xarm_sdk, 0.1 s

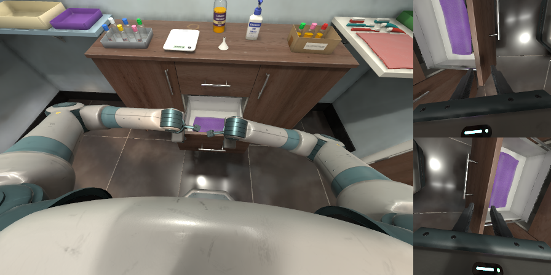R 494 -69 580, 41 2 -91, 91 3 41, 45. L 498 152 582, 37 2 -93, -93 -4 -37, 48. Base. Head 4 60. Camera 121 5 1208, 50 4 -87, 7 -100 0
right.set_servo_cartesian([494.1, -69.2, 579.8, 155.6, -0.1, 92.0])
right.set_gripper_position(297)
left.set_servo_cartesian([497.7, 152.0, 581.6, -158.2, 0.2, -87.4])
left.set_gripper_position(318)
base.move(0.0, 0.0, 0.0)
head.move(4.1, 60.0)

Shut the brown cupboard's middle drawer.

right.set_servo_cartesian([472.2, -57.3, 571.8, 149.6, 0.1, 91.3])
left.set_servo_cartesian([497.8, 151.9, 581.6, -158.2, 0.1, -87.4])
base.move(0.2, 0.1, 0.0)
head.move(4.1, 59.9)
